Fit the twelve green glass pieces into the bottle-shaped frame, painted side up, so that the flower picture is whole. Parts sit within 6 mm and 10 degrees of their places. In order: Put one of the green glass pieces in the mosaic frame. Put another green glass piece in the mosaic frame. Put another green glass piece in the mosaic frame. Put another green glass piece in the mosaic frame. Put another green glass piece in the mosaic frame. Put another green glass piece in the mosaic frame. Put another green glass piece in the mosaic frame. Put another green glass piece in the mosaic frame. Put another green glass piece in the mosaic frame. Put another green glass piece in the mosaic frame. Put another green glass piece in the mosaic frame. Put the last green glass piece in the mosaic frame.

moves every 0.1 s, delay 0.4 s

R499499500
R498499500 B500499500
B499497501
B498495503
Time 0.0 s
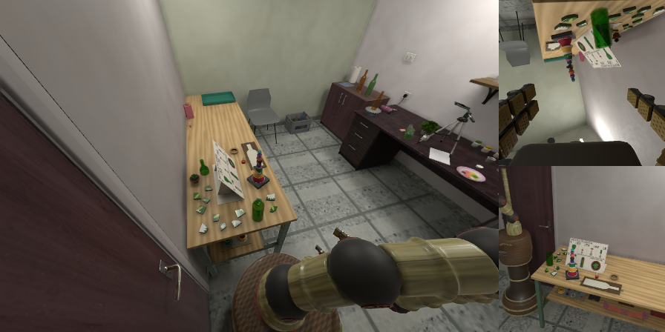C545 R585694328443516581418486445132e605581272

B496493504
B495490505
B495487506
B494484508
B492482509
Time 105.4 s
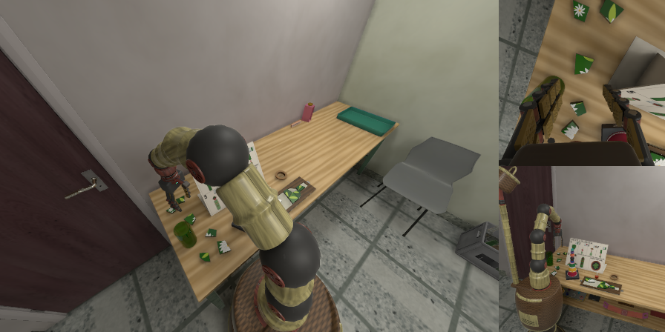C545 R416678365500600500545500589067e482553309

R502525499
R501514499
R501505500
R501499500500500501500
R501498500
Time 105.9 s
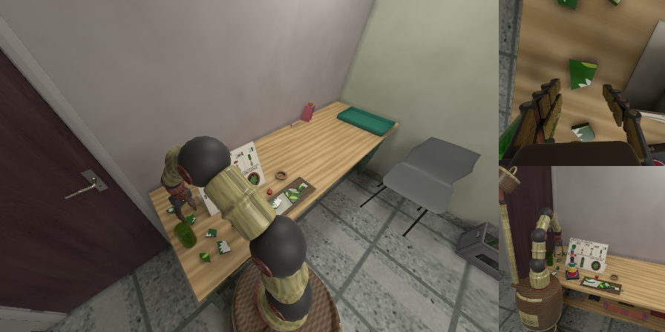C545 R417704365500600500553500585067e474563315

hold
hold
hold
R502498501
hold
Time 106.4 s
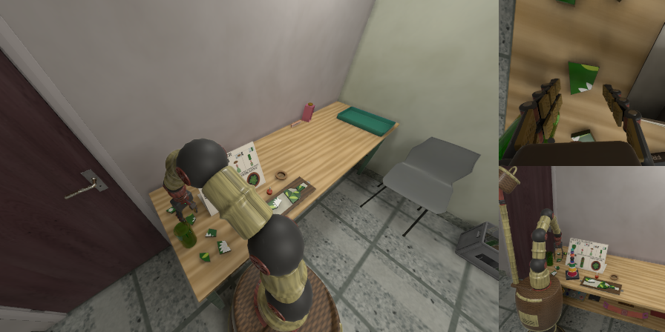C545 R417707365500600500553500585067e473564316

hold
hold
R501504499500500500492
R500509499
R500513499
R500513500501500500500
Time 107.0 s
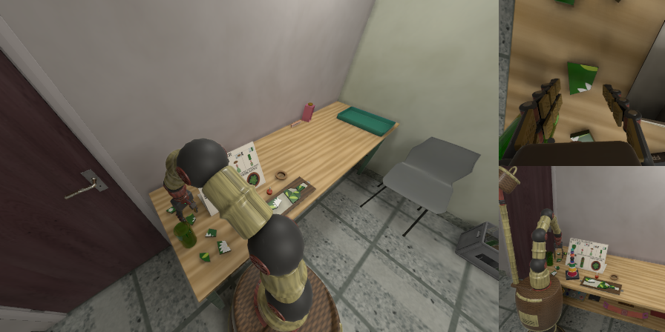C545 R417707365500600500553500585067e473564316

R502510500
R502507499
R502504499
R502501500500500501484
hold
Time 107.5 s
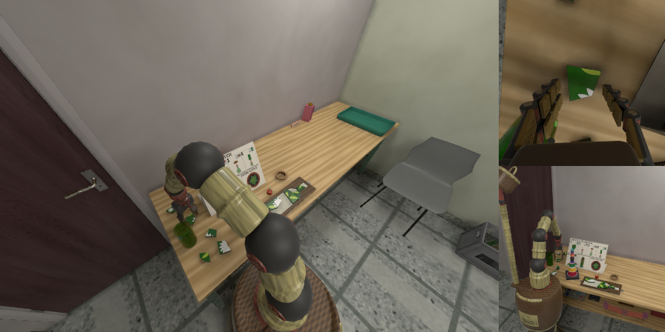C545 R416713365500600501553499585060e471568318

hold
hold
hold
R501489500
R501477500500501500495
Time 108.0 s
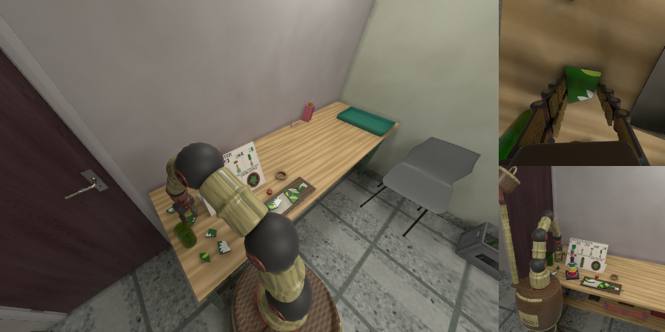C545 R416715365499600501553500585047e471568318

R501463501500502500500
R501453500500503500500
R500442501500504500500
R501437501501504502500
R501435502506505508500
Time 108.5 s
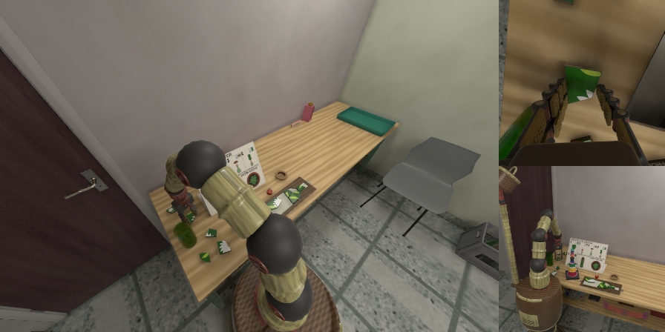C545 R417707365499600501555499584046e474564315

R502436502511506514500
R504437502515506519500
R506439503516506521500
R510440505513507518500
R516441507509508513500
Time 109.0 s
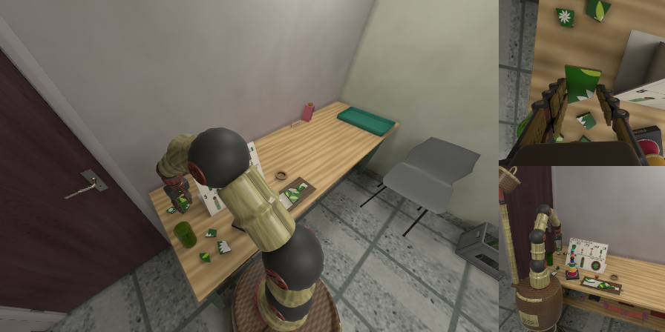C545 R417674365488599511562499579046e491547301

R526444510504511507500
R536449512499513503500
R546459514497514502500
R553468515497516502500
R558475516498518501500
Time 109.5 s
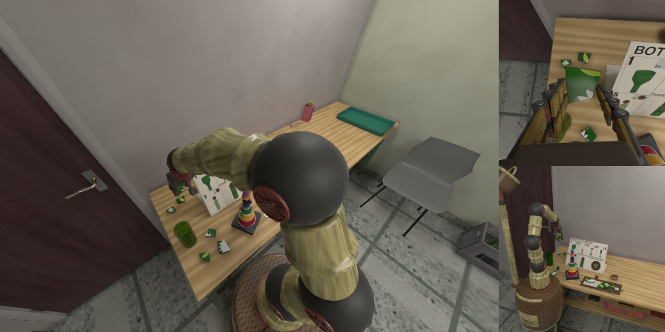C545 R424642369464587535573503568046e516537280

R560480517498519501500
R561485517497520501500
R561489517497521501500
R562493518498521501500
R562495518498522501500
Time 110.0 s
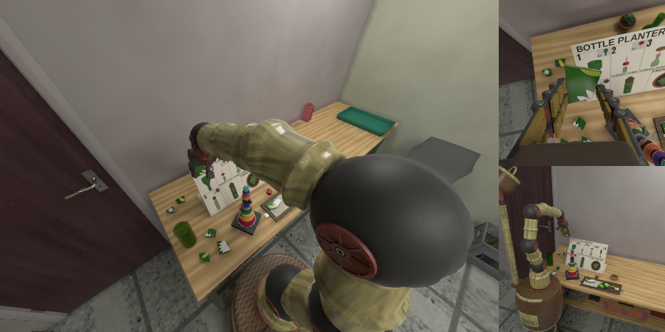C545 R452626377471587540590510543046e527535267

R563498517497522501500
R563502517496522501500
R562506517496522501500
R562509517495522501500
R561512516495521501500
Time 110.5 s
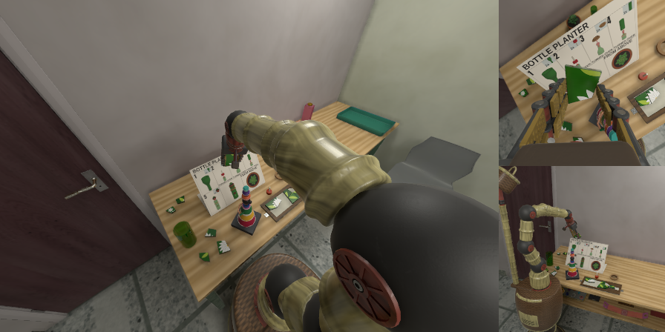C545 R484622386484588545599516505046e528535260

R561516515495521501500
R559521515495520501500
R556526515495519501500
R551535513497518501500
R544543510499516501500
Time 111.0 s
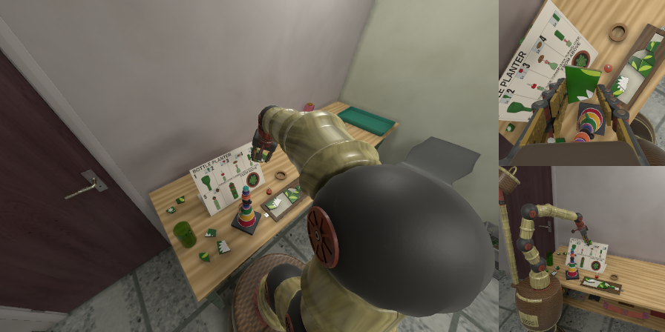C545 R517628395497591540592519466046e524535268

R534551506500513501500
R524557504501511501500
R515562501500509501500
R508563500498507501500
R504563498491506502500
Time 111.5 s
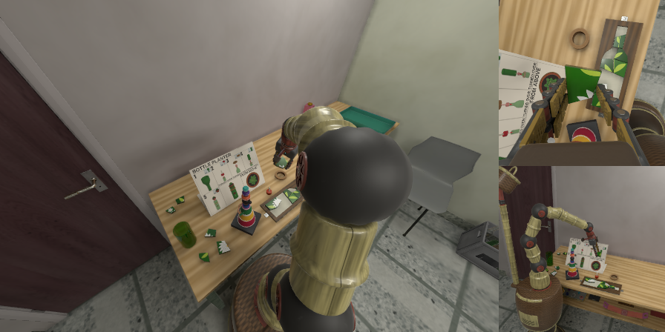C545 R540645401504593535578520440046e525536281

R502562497483505504500
R501559497480505505500
R500555496482504504500
R499545496488503502500
R499535496493502501500
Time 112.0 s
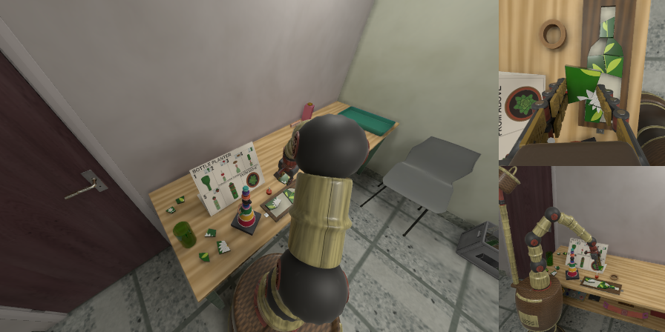C545 R547682403504598522567514427046e531547311

R499524496
R500516497
R500506499
R500501499500500500500
hold
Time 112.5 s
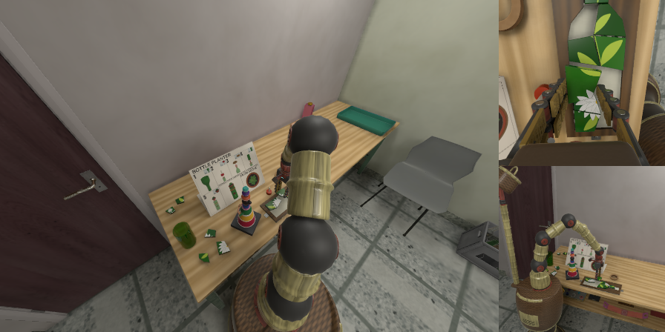C545 R547705401500600500562500422046e534559330

R500498499
hold
hold
hold
R499497498
hold
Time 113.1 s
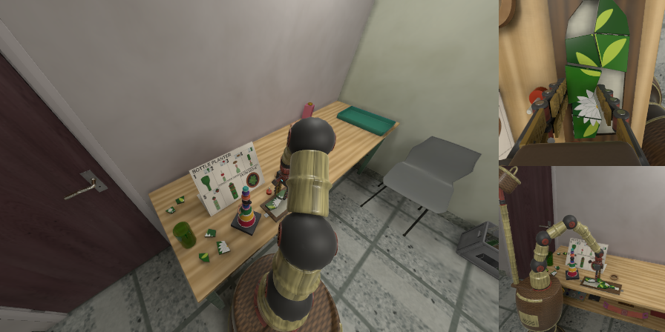C545 R547709401500600500562500422046e535561333

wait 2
R501500499
R502501499
R501502499
R500502499
R500503498
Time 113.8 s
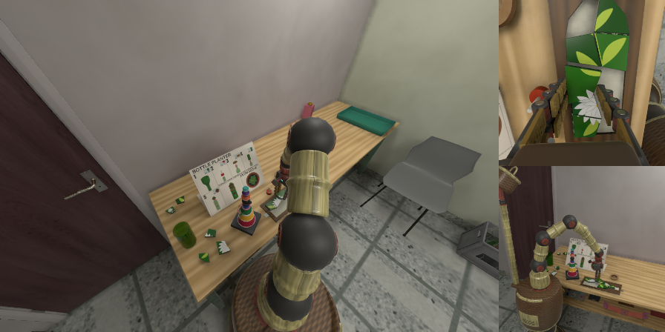C545 R546708401500600500562500422046e535561333

R501503498
R501503498
R500503498
R499502499
R499501499
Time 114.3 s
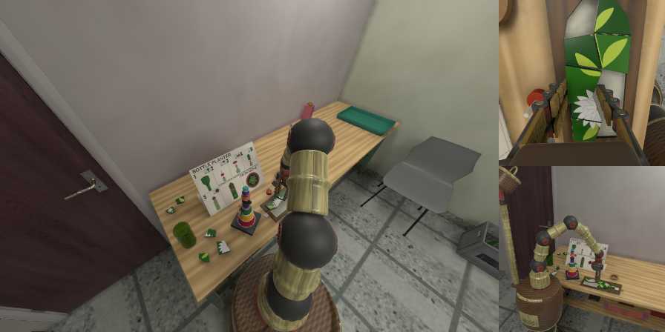C545 R547711401500600500562500422046e535563334

hold
hold
hold
R500498499500500500510
R500498499500500500508
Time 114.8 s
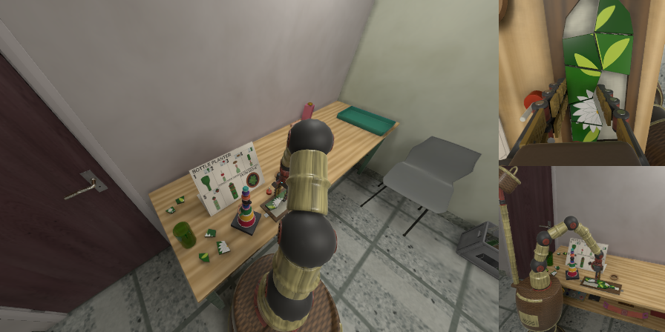C545 R547713401500600500562500422046e535564335

hold
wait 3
R500494499
R500485499501501500500
R500472499504503499505
R500459499508505499500
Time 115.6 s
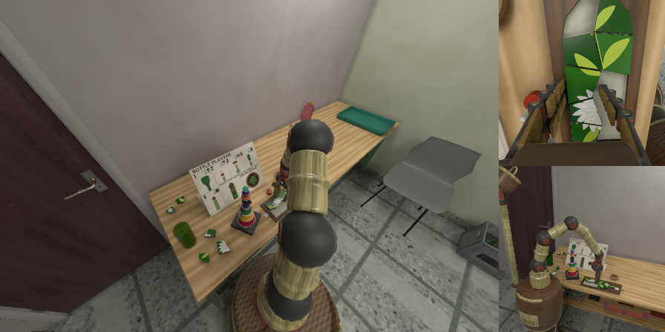C545 R547713401500600500562500422054e535564335

R499449500514508499500
R498443502520510498500
R493441504523510499500
R485441506523509501500
R475446510518508503500
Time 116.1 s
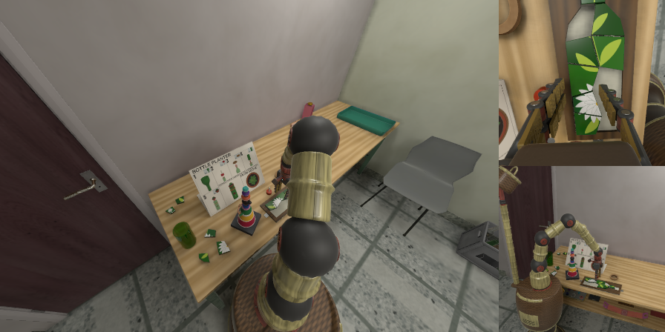C545 R547700401502600509558507419054e533553320

R463453513512506505500
R454461516507504506500
R448468518504503508500
R444474516502502509500
R441478512501502509500
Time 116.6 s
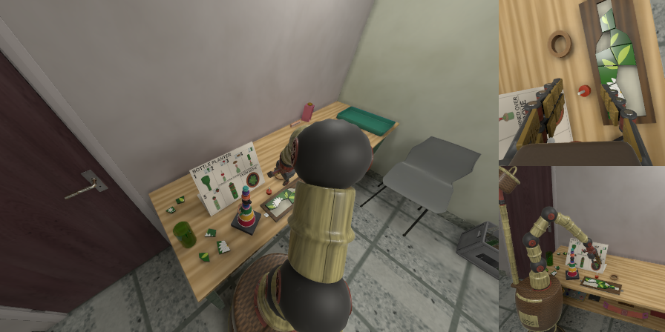C545 R538669406505589546543539419059e526541294

R439481505500503510500
R438484498498503510500
R438487490498503510500
R439492482498503510500
R442496473497502510500
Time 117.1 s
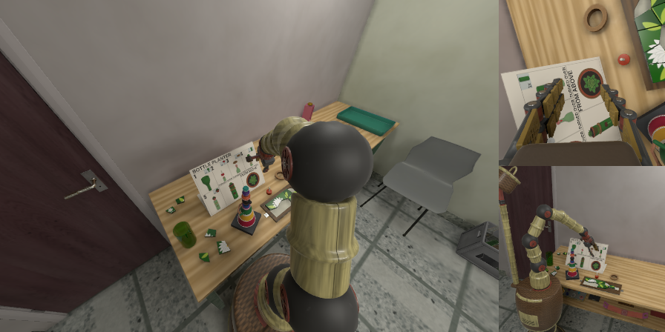C545 R509654414496586551531549419059e521539290

R445500466496502510500
R451505459495503509500
R457508453495503509500
R464512448494503508500
R471516444494503508500
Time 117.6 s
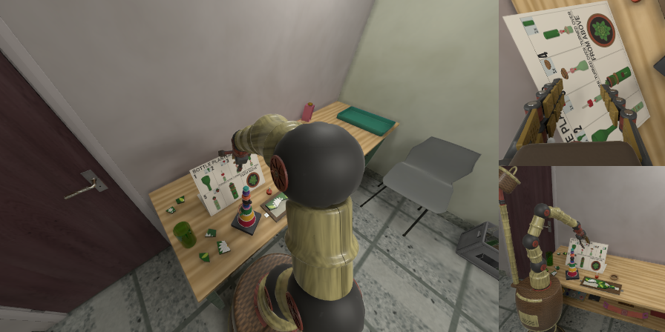C545 R476650405484586548517550415059e519538286

R478519442493504507500
R484522441492504506500
R487527443491503504500
R489533446489503501500
R491541454485504496500
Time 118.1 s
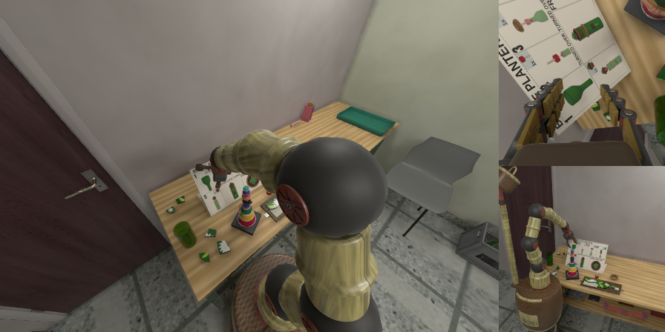C545 R456656379474587542504545411059e521538276

R494549464480505490500
R497554475479506487500
R501555486481508486500
R503551492486509489500
R504542496491507493500
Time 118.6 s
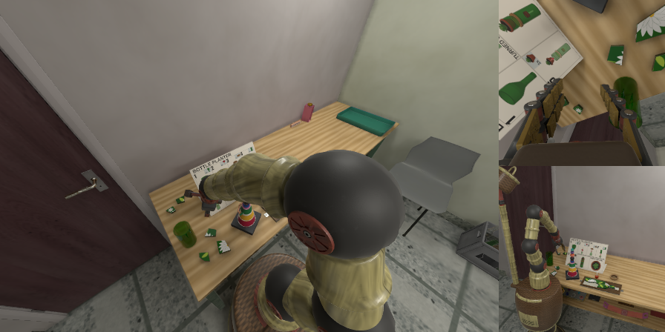C545 R448674352477594526495526404059e514540282

R504531497496505496500
R503522499
R501513499500500500500
R501505500
hold
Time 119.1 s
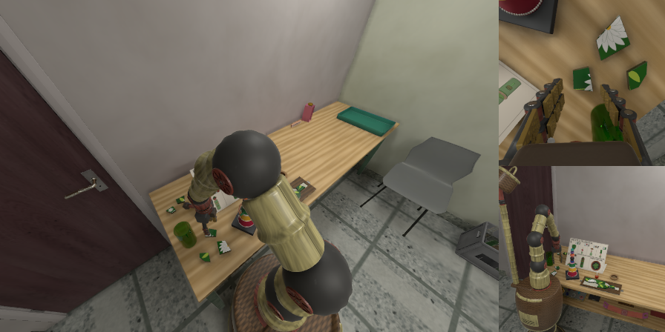C545 R449701346499600501484501401059e494550301

hold
R501498500
hold
hold
R502499501
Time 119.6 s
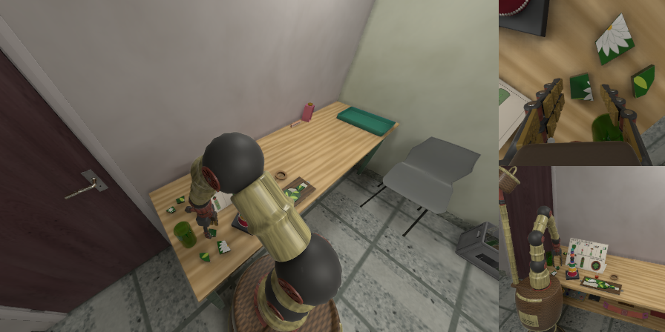C545 R448707346500600501483501401059e491552304

hold
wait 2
R501504501500501500492
R501509502
R501513501500501501500
R501513501
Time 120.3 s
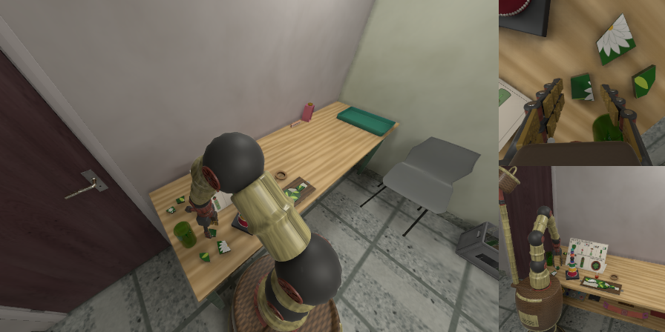C545 R449707346500600501483501401059e491552304

R502510500
R501506500
R501503499
R501501499500500500484
hold
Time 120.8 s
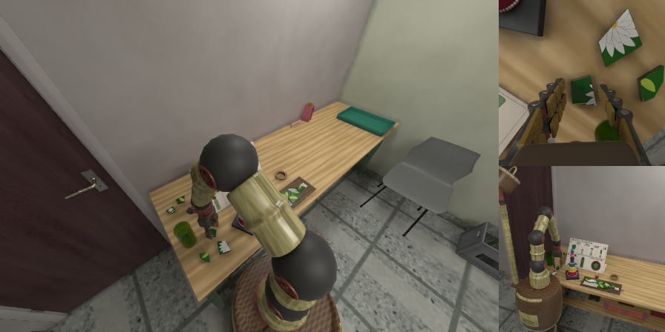C545 R449713347499600501482500402051e488556308

R501499499
hold
hold
hold
R501499500500500500496
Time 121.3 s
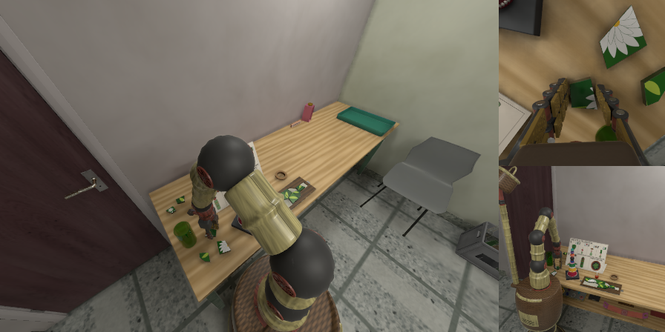C545 R449715346499600501482501402041e488557308

R501497500
R501490500
R501479500501500501500
R501465500503500503500
R501454501505500506500
R500445502509499510500
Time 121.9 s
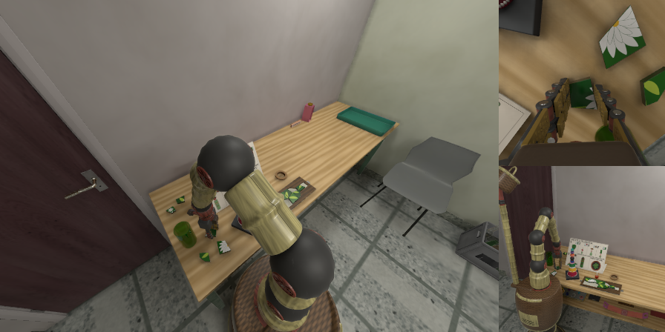C545 R449714346500600501482501402039e488556307

R500440502512499513500
R499437504514500514500
R498438506514500513500
R497439512511501510500
R495442520507502507500
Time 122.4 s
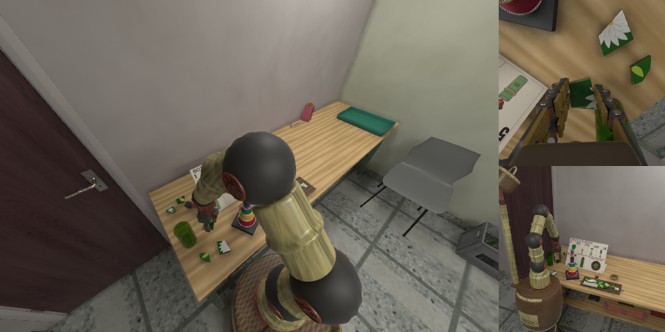C545 R448692347487598512482510402039e502546294

R492450534505503505500
R492461546504505503500
R496476555503507502500
R504487558503508501500
R521493555503510501500
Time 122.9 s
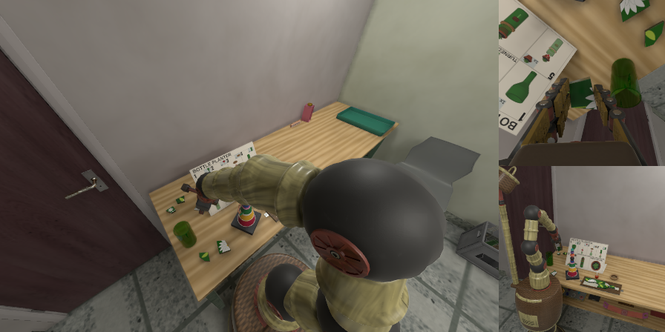C545 R445657357469589533476526407039e525537271

R536494549503512501500
R548496541502513500500
R554498535502513499500
R558499531502513499500
R559499526501513499500
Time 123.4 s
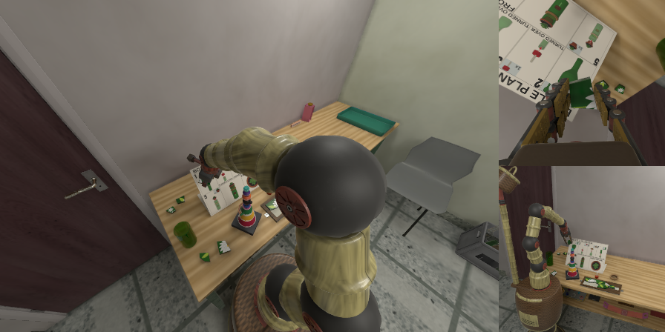C545 R450650382472587540462528412039e520537279

R561500522501513499500
R562501519501513498500
R563503514500514498500
R563505510500514498500
R563508505500513498500
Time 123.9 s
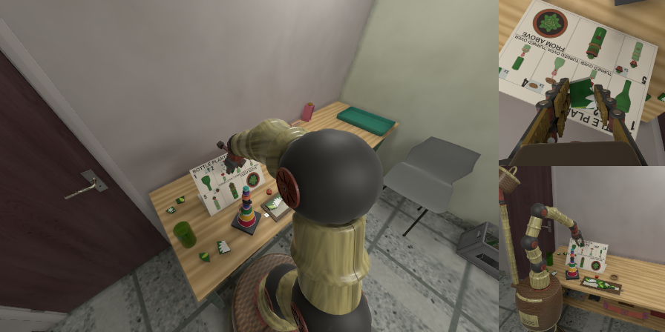C545 R479649400482587547443529423039e520538282

R563511499500513498500
R563514491500513499500
R561517484500512499500
R557520478498512498500
R554524475496512498500
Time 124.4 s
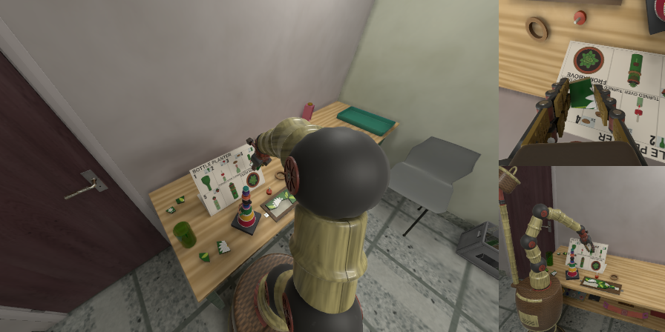C545 R515653407496587549425530441039e523538284

R549531475492512499500
R544539476488510501500
R534547480482508503500
R523553485478505504500
R512555490480503500500
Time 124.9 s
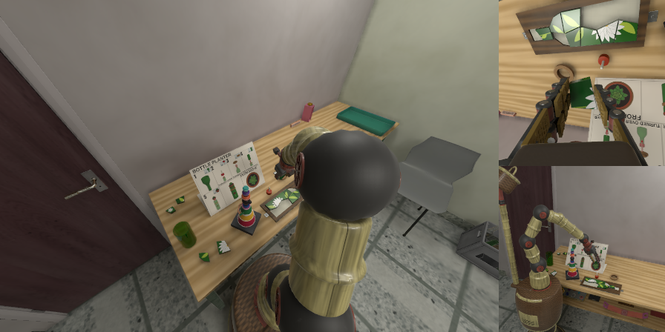C545 R545666397507590544414528456039e527539287

R505553494486502496500
R501544495493501494500
R499535495499500495500
R499525496501499497500
R499516497
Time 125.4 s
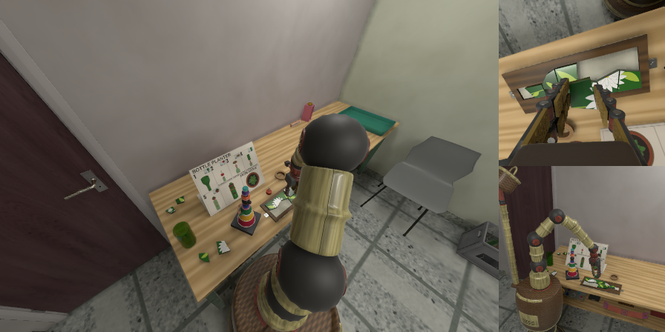C545 R556694390507599511410511458039e534549313

R499507498
hold
R500498499
hold
hold
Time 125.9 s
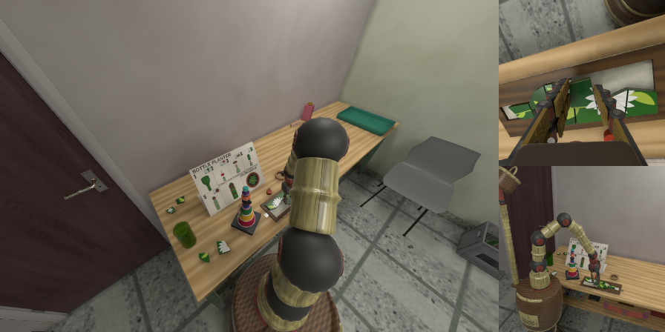C545 R556707390512599510411515458039e535556322

hold
R499498498
hold
R499498498
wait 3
R501500498
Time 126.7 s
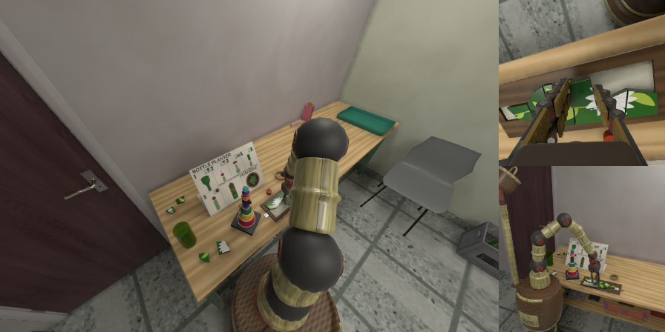C545 R556707390512599510411515458039e535555322

R501501498
R500502498
R500503499
R500503500
R500503501
R499503500
R499503499
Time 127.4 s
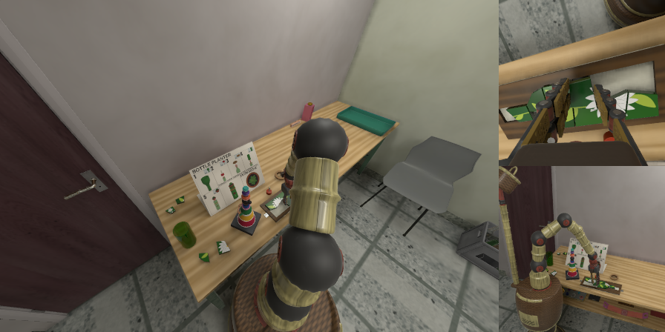C545 R556708389512599510411515458039e535556323

R500502499
R500501499
hold
R500498499
hold
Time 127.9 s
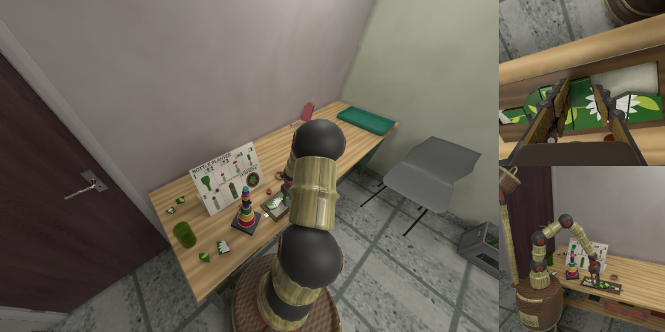C545 R556711390512599510411515457039e536558325

hold
R500498499500500500510
R500498499500500500508
hold
hold
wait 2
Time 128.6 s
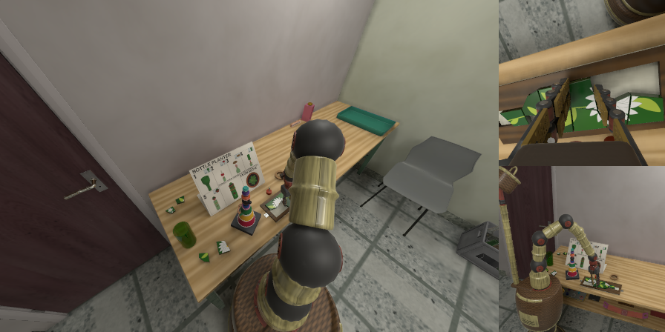C545 R556712390512599510411515457039e536558325

hold
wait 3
R500489499
R500478499500500500511
R500466499498501503500
R499457498495501507500
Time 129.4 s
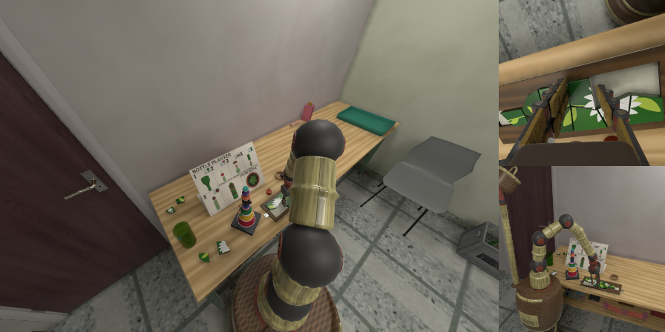C545 R556712390512599510411515457047e536558325

R499446499495501508500
R499440499495501507500
R499437499
R498437498498500502500
R496436497
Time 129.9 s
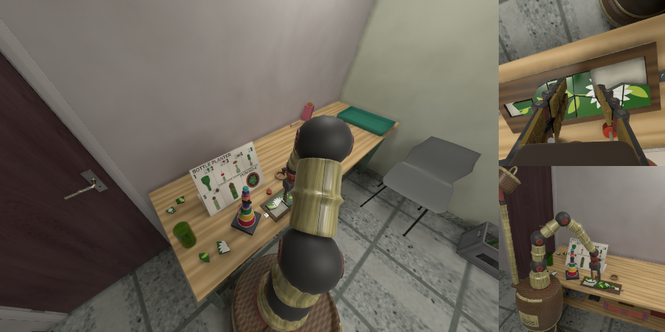C545 R556696390506600506410508458051e535549316

R493437496
R488439492499499500500
R482441488499498500500
R474446483500496501500
R467452477500494501500
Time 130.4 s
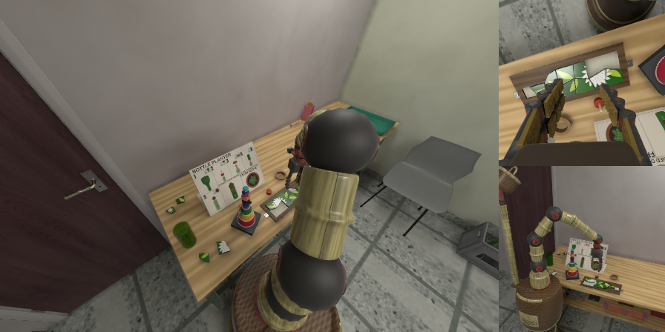C545 R555662389501600503409502458058e531539299

R459462472499492500500
R454470470499490500500
R451477468501488501500
R450481467504487501500
R450485465507486501500
